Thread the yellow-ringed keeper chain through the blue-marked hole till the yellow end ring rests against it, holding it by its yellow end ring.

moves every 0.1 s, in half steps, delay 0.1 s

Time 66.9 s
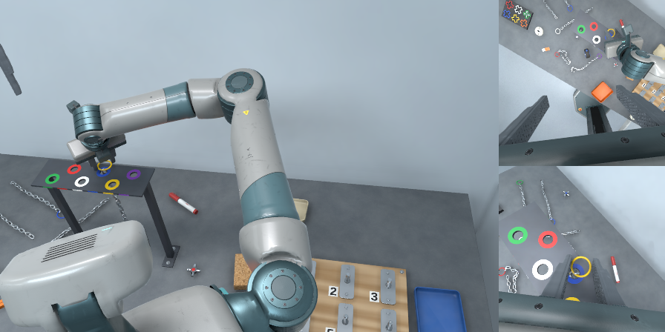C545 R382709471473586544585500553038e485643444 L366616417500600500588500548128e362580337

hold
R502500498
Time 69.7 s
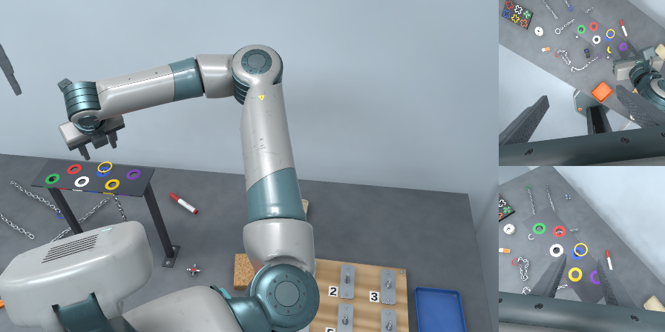C545 R391685458473585544585499553058e493628440 L366616417500600500588500548128e362580337

hold
hold
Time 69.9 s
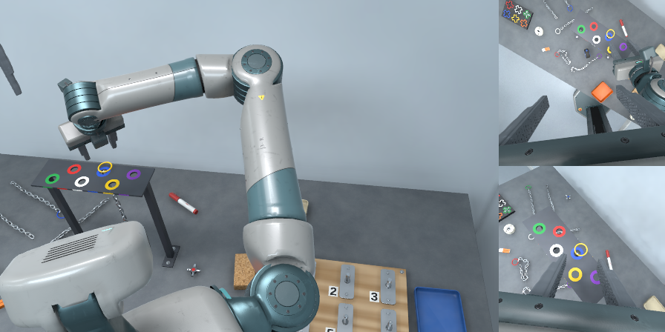C545 R391685458473585544585499553058e493628440 L366616417500600500588500548128e362580337

hold
hold
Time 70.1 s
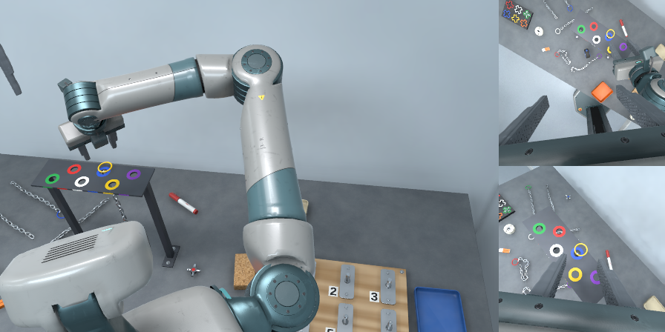C545 R391685458473585544585499553058e493628440 L366616417500600500588500548128e362580337

hold
hold
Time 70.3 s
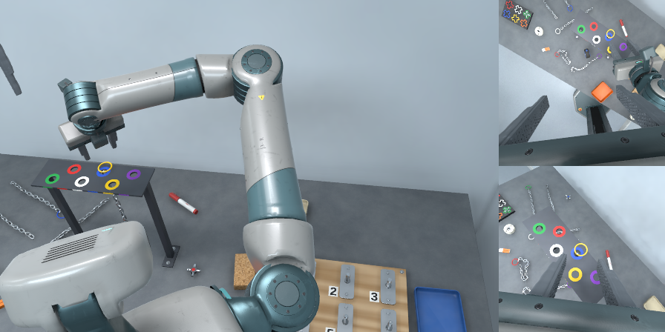C545 R391685458473585544585499553058e493628440 L366616417500600500588500548128e362580337

hold
hold
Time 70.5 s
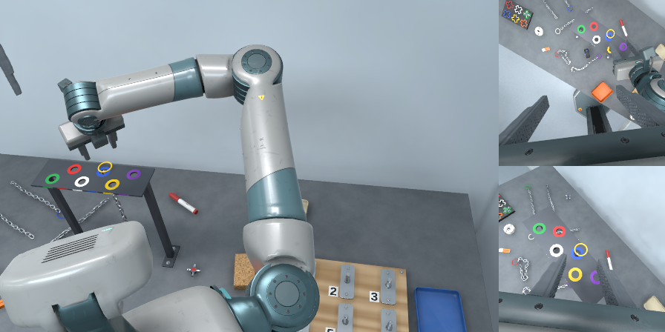C545 R391685458473585544585499553058e493628440 L366616417500600500588500548128e362580337

done
